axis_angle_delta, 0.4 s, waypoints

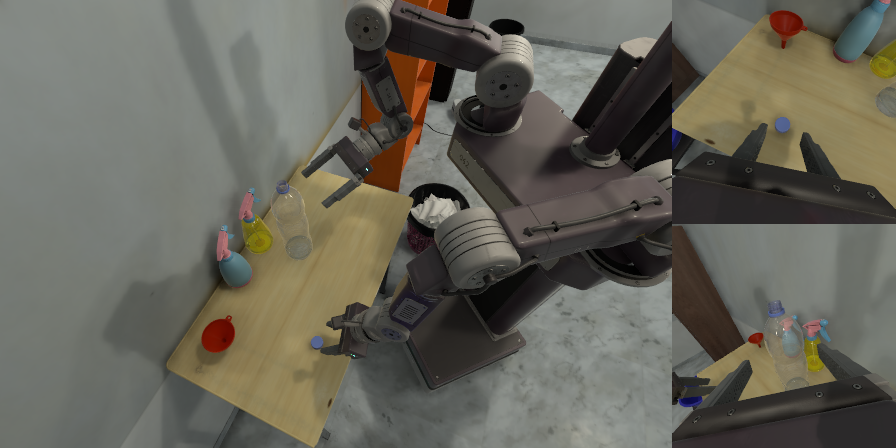R 458 -280 263, 91 12 -41, 13 -99 0, 110. L 556 42 73, 47 -30 -83, -54 -84 0, 57. Camera 591 297 943, -17 -54 -82, -93 36 -5

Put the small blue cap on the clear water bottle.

right position: 6.0 0.5 -4.7
left position: 2.5 -1.2 -4.3
